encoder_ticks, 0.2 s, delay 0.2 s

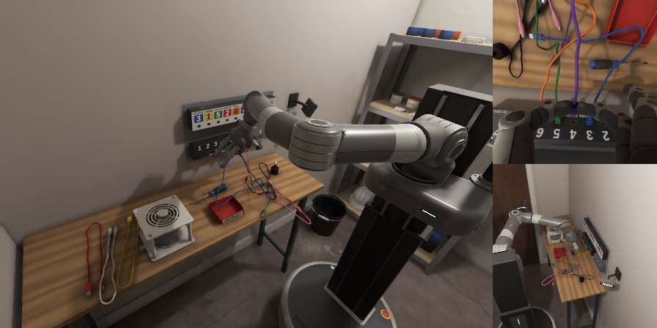R joints 14 86 -83 104 -61 -75 80, 277 -598 1011, 0 -36 -93, 100 -1 0, 8, tips 0 -18 157, 30 94 176, 0 14 160, -30 94 176. Torso joints 908. Base. Camera 845 128 1562, -55 -63 -55, -78 62 7
2212,3021,1100,3229,1353,1194,2963,8,0,-18,157,30,94,176,0,14,160,-30,94,176,908,0,0,2048

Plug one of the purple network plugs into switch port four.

2255,3078,1109,3150,1383,1230,2944,0,0,2,145,30,94,177,0,-17,137,-30,94,176,916,0,0,2048
